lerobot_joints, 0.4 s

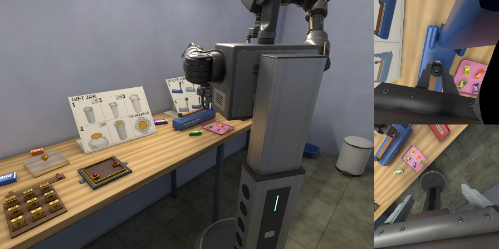R joints 143 26 -90 122 -83 52 -171, 352 -156 477, 0 0 -100, 0 -100 0, 110. L joints 95 -9 -126 52 -63 26 97, 627 39 104, 0 0 -100, -85 -53 0, 25. Torso joints 780. Base. Camera -726 508 563, 89 -23 -39, -24 -97 1
{"right_j1.pos": 142.5, "right_j2.pos": 26.3, "right_j3.pos": -90.3, "right_j4.pos": 121.5, "right_j5.pos": -82.8, "right_j6.pos": 52.0, "right_j7.pos": -171.4, "right_grip.pos": 100, "left_j1.pos": 95.5, "left_j2.pos": -8.5, "left_j3.pos": -126.0, "left_j4.pos": 51.7, "left_j5.pos": -62.8, "left_j6.pos": 26.3, "left_j7.pos": 97.0, "left_grip.pos": 22, "t1.pos": 780.2, "forward.pos": 0.0, "left.pos": 0.0, "turn_left.pos": 0.0}

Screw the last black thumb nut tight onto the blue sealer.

{"right_j1.pos": 142.2, "right_j2.pos": 26.4, "right_j3.pos": -90.3, "right_j4.pos": 121.9, "right_j5.pos": -82.6, "right_j6.pos": 51.6, "right_j7.pos": -171.0, "right_grip.pos": 100, "left_j1.pos": 96.0, "left_j2.pos": -8.7, "left_j3.pos": -128.2, "left_j4.pos": 52.7, "left_j5.pos": -60.4, "left_j6.pos": 27.6, "left_j7.pos": 53.1, "left_grip.pos": 36, "t1.pos": 782.5, "forward.pos": 0.0, "left.pos": 0.0, "turn_left.pos": 0.0}
